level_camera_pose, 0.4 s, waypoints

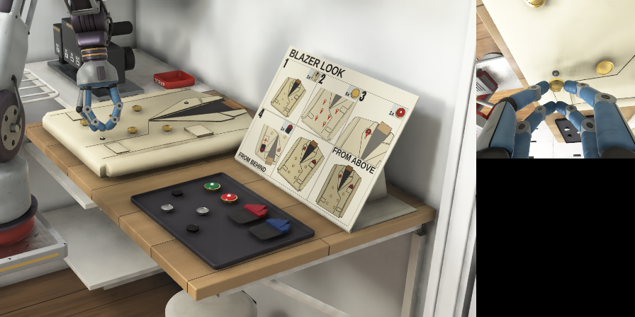R -298 660 1671, 14 94 -32, 92 0 40, 20, tips 18 -16 146, 18 20 146, -18 6 146, -18 -6 146. Camera 744, 1 40 91, 100 -3 0
R426665668514594468592500540020t500500500i500500500m500500500r500500500

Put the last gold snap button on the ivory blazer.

R425669668514594468592500540005t500506498i500493498m500493497r500507497
